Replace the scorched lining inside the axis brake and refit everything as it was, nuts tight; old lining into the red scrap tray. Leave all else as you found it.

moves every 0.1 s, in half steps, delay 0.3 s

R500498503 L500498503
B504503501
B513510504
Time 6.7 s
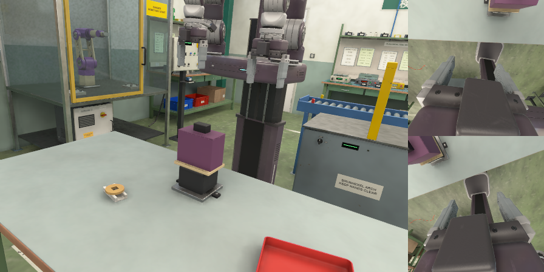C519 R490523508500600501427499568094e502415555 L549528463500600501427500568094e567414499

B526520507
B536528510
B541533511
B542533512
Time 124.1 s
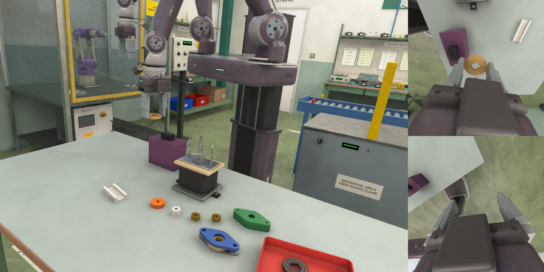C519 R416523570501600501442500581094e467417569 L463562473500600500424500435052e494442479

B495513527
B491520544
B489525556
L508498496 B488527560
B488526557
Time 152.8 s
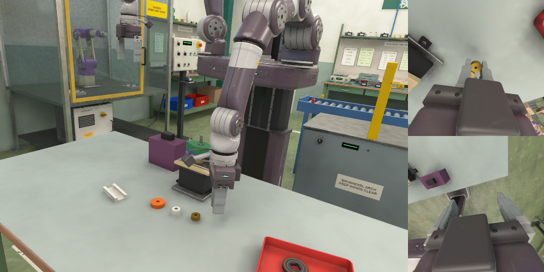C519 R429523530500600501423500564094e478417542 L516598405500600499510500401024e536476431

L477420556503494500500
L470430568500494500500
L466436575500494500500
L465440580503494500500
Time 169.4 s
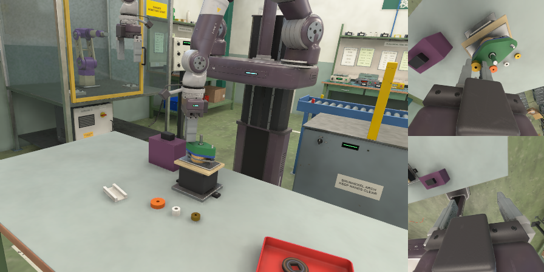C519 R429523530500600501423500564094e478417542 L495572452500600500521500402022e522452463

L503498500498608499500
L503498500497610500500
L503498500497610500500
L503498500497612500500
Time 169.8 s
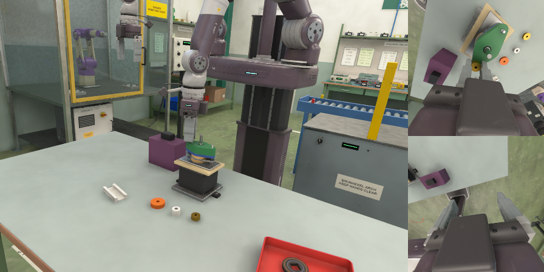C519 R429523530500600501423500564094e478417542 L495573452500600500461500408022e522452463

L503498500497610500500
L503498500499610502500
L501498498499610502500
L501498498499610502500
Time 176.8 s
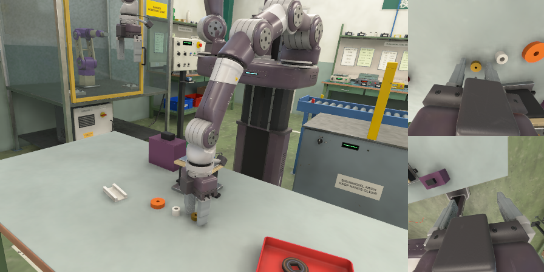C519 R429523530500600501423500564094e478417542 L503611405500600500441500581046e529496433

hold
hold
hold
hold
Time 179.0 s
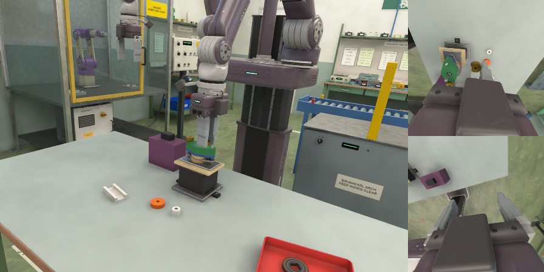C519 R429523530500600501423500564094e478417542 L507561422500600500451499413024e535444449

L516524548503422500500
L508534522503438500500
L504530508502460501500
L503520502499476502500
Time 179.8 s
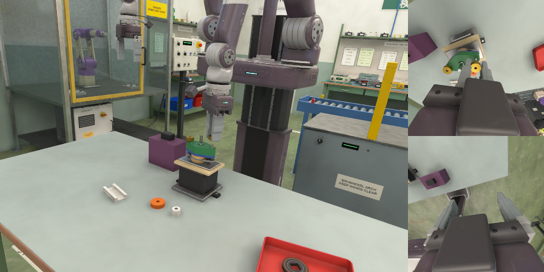C519 R429523530500600501423500564094e478417542 L512567440500600500544500410024e533445455

L503504500
L504510501
L504514501
L503514500500500500500
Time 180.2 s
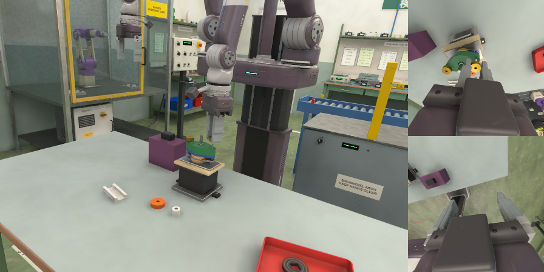C519 R429523530500600501423500564094e478417542 L512568440500600500545500411024e533445455

L503514500
L503512500
hold
hold
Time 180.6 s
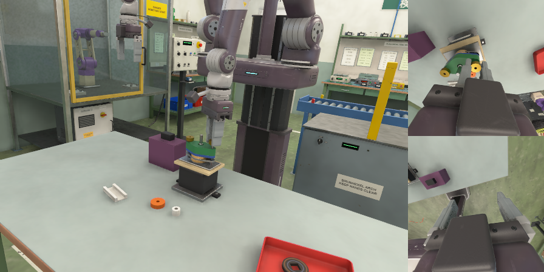C519 R429523530500600501423500564094e478417542 L512571440500600500545500411024e531448454

L501502498500512500500
L500502497500528500500
L500502497499562502500
L498502499499594502500
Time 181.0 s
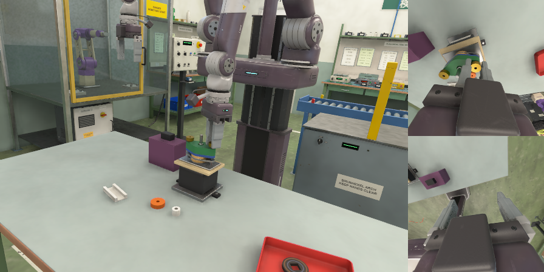C519 R429523530500600501423500564094e478417542 L512572440500600500544500410024e531449453

L498502499498610499500
L500500500497612500500
L500500500499612502500
L500500500499610502500
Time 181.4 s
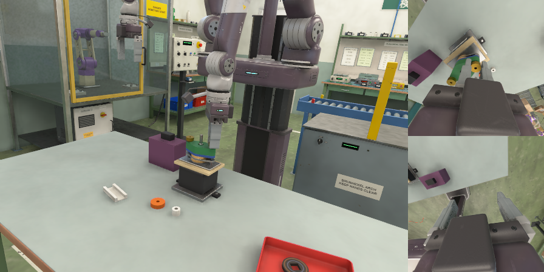C519 R429523530500600501423500564094e478417542 L512572440500600500492500400024e531449453

L499500502497612500500
L500500503497612500500
L500500503499612502500
L500500503500614500500
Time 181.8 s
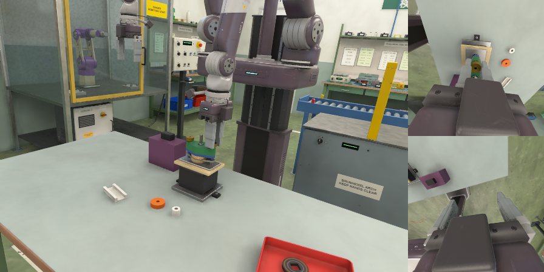C519 R429523530500600501423500564094e478417542 L512572440500600500421501439024e531449453

L502500504500612500500
L503500502500610500500
L503500502500610500500
L505500504500610500500
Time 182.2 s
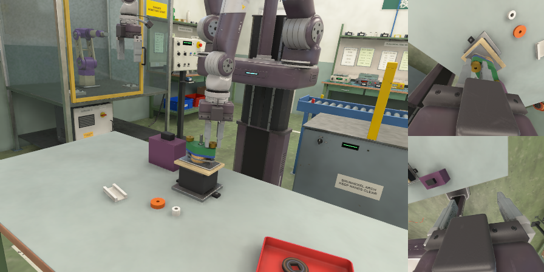C519 R429523530500600501423500564094e478417542 L512572440500600500402500518024e531449453

L505500504500612500500
L506500502500612500500
L506500502497610500500
L506500499497610500500
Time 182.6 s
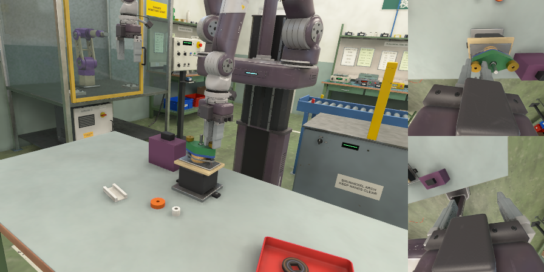C519 R429523530500600501423500564094e478417542 L512572440500600500447500585024e531449453

L506500499498612499500
L506500499498610499500
L506500499497610500500
L505500497497610500500
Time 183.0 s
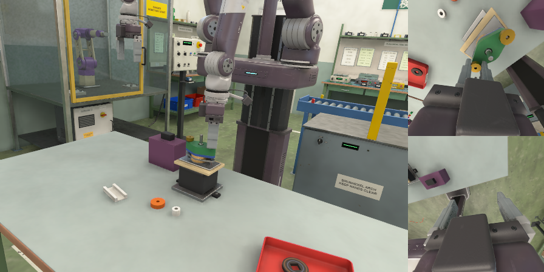C519 R429523530500600501423500564094e478417542 L512572440500600500528500596024e531449453

L505500497497612500500
L505500497497612500500
L504500495497610500500
L502500497497610500500
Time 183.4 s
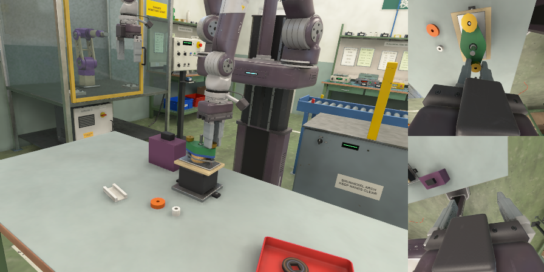C519 R429523530500600501423500564094e478417542 L512572440500600501590499544024e531449453

L502500497497612500500
L502500497499604502500
L501500496499564502500
hold
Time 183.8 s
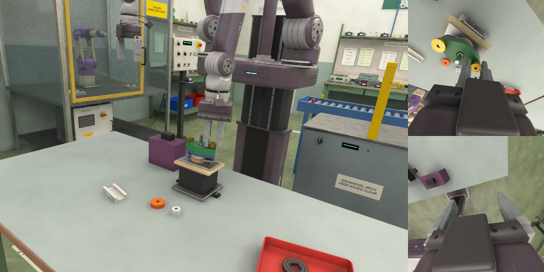C519 R429523530500600501423500564094e478417542 L512572440501600501593500463024e531449453

hold
hold
L500500497499498502510
L500500497499488502508
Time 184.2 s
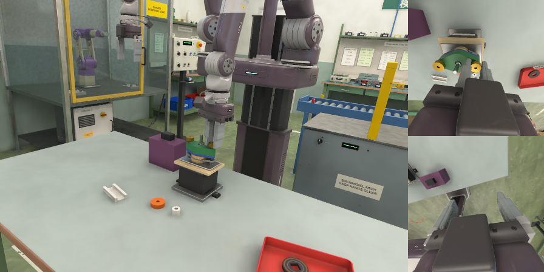C519 R429523530500600501423500564094e478417542 L512572440501600501571500430024e531449453

L500500497499450502500
L500500497499410502500
L501500496499392502500
L503498500499388502500
L502498501499390502500
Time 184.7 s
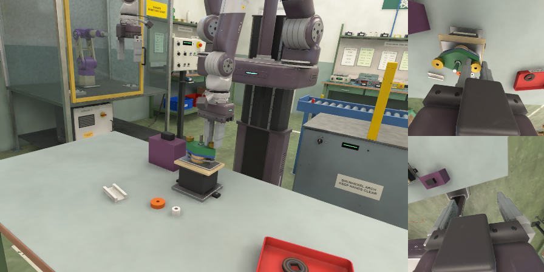C519 R429523530500600501423500564094e478417542 L512572440501600501587500450032e530449453

L502498501500390500500
L503498500502390501500
L503498500502390501500
L502498501500390500500
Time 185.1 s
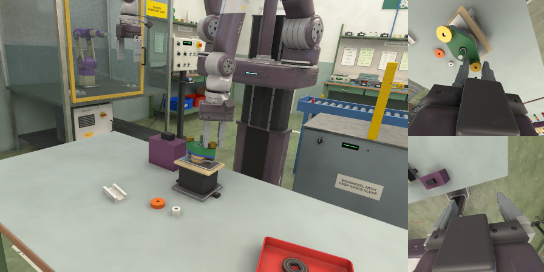C519 R429523530500600501423500564094e478417542 L512572440500600500595500531032e530449453

L502498501500390500500
L502500501500390500500
L503500500502390501500
L503498500502390501500
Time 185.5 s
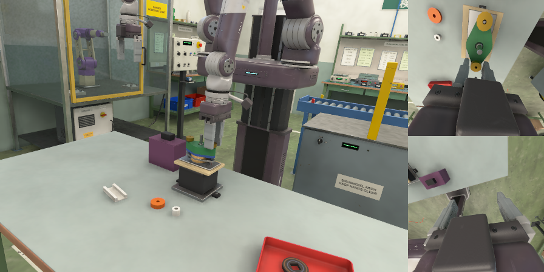C519 R429523530500600501423500564094e478417542 L512572440500600500541500591032e530449453

L503498500500392500500
L502498501500390500500
L502498501502390501500
L502498501502390501500
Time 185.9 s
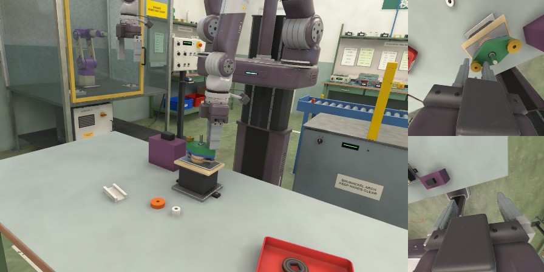C519 R429523530500600501423500564094e478417542 L512572440500600500460500592032e530449453

L503500500500390500500
L503500500500392500500
L502498501500392503500
L503498502500390503500
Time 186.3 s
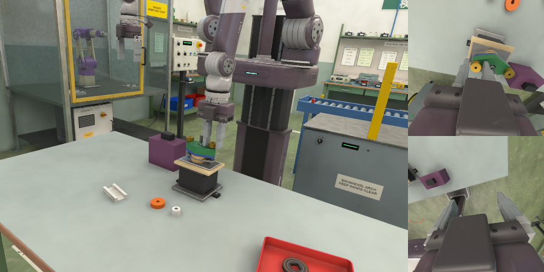C519 R429523530500600501423500564094e478417542 L512572440500600500405500532032e530449453

L504498501500390500500
L503498500500390500500
L502500501502390501500
L502500501502390501500
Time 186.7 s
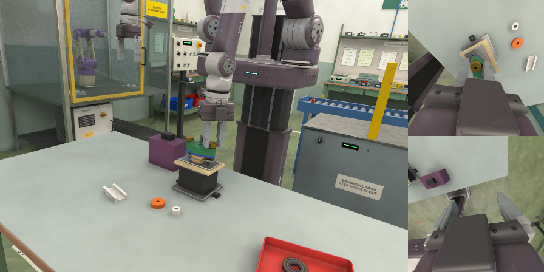C519 R429523530500600501423500564094e478417542 L512572440500600500412500452032e530449453

L503498500500390500500
L503498500500390500500
L502498501500396500500
L502498501500424500500
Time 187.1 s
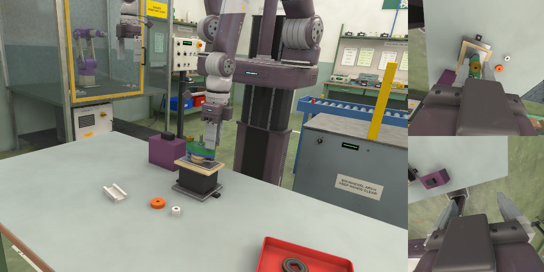C519 R429523530500600501423500564094e478417542 L512572440500600500477500403032e530449453

L502498501499458502481
hold
L503500500500500500500
L503500500500512500500
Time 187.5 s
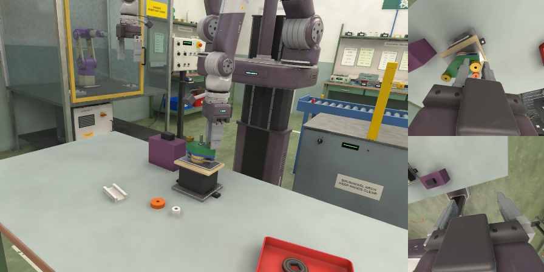C519 R429523530500600501423500564094e478417542 L512572440500600500541500409032e530449453

L503500500500526500500
L503500500500560500500
L503500500500594500500
L503500500500608500500
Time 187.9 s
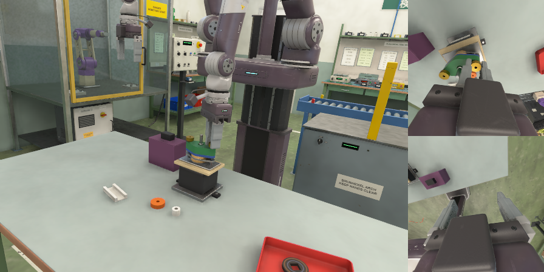C519 R429523530500600501423500564094e478417542 L512572440500600500539500408022e530449453

L503500500500612500500
L503500500498612499500
L503498500498610499500
L503498500500610500500
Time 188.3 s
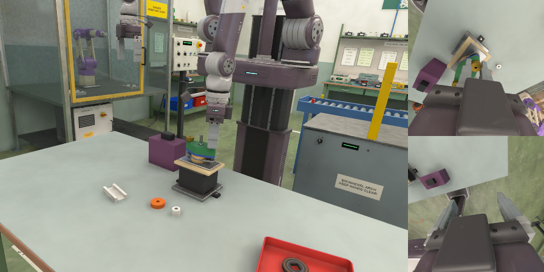C519 R429523530500600501423500564094e478417542 L512572440500600500471500404022e530449453

L503498500500610500500
L503498500498610499500
L503498500498612499500
L503498500498612499500
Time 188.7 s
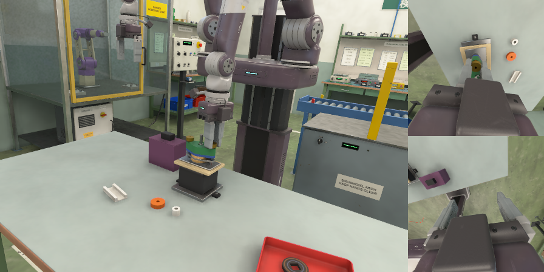C519 R429523530500600501423500564094e478417542 L512572440500600500410500457022e530449453

L503498500498610499500
L503498500498612499500
L503498500498612499500
L503498500497612500500
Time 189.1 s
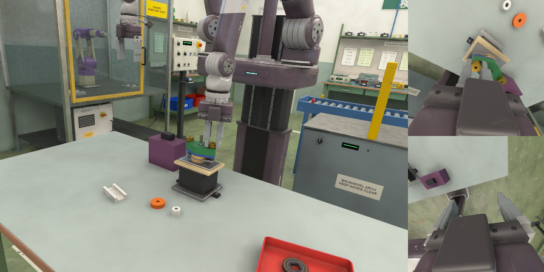C519 R429523530500600501423500564094e478417542 L512572440500600500407500537022e530449453

L503498500497612500500
L503498500497610500500
L503498500497610500500
L503498500497610500500
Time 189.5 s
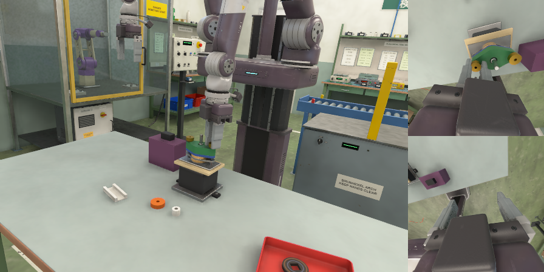C519 R429523530500600501423500564094e478417542 L512572440500600501466499594022e530449453

L503498500497610500500
L503498500497610500500
L503498500497610500500
L503498500499610502500
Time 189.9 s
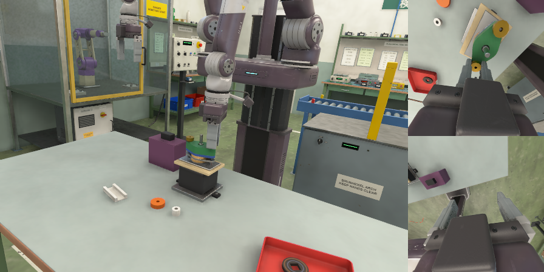C519 R429523530500600501423500564094e478417542 L512572440500600501547499588022e530449453

L503498500499610502500
L503498500499610502500
L503498500499608502500
L503498500499610502500
